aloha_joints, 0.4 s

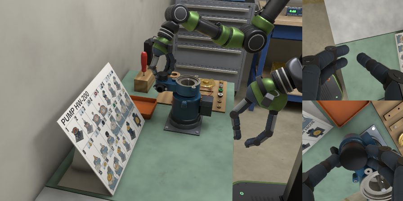R joints -15 23 92 20 -82 150, 617 -38 213, -1 -1 -100, -67 -74 2, 41, tips 0 -29 145, 12 29 146, -12 30 147. L joints 50 -6 138 43 -92 115, 399 457 293, 34 25 -91, 87 -45 20, 13, tips 0 15 145, 12 -14 147, -12 -15 147. Torso joints 723. Base. Camera 591 1042 740, 5 -85 -52, -100 -7 2
[0.865, -0.104, 2.415, 0.756, -1.613, 2.011, 0.10, 0.000, 0.015, 0.145, 0.012, -0.014, 0.147, -0.012, -0.015, 0.147, -0.262, 0.405, 1.609, 0.353, -1.425, 2.627, 0.33, 0.000, -0.029, 0.145, 0.012, 0.029, 0.146, -0.012, 0.030, 0.147, 0.723, 0.000, 0.000, 0.000]

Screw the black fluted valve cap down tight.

[0.865, -0.104, 2.415, 0.756, -1.613, 2.010, 0.10, 0.000, 0.015, 0.144, 0.012, -0.014, 0.147, -0.012, -0.016, 0.147, -0.210, 0.556, 1.363, 0.720, -1.874, 1.754, 0.38, 0.000, -0.033, 0.145, 0.012, 0.032, 0.146, -0.012, 0.033, 0.147, 0.723, 0.000, 0.000, 0.000]
